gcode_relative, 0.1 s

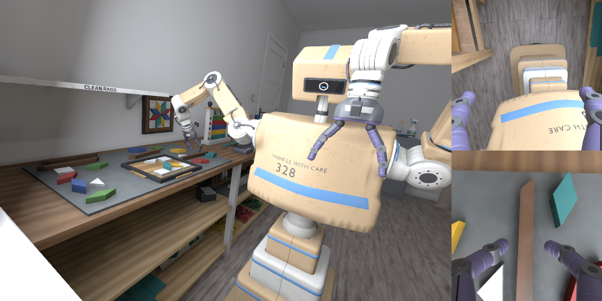R -135 -668 841, -50 0 -86, 0 100 0, 43, tips 0 -30 146, 0 30 147. L 228 97 1032, 0 0 -100, -1 -100 0, 126, tips 0 75 146, 0 -74 147. Base. Camera 779 104 1145, -83 -51 -24, -54 83 11

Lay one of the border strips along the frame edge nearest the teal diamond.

T1 G91 G1 X0.1 Y-0.5 Z-5.6 A-0.1 B-0.2 C0.3 S32.9
